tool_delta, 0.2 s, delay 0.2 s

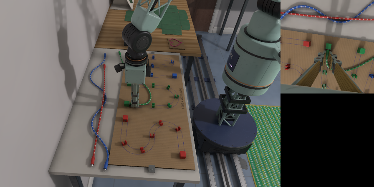R 7 730 696, 1 100 1, 5 -1 100, 11. Camera 757, 3 70 72, 100 -4 0

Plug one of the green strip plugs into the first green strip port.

R513499500500501500489
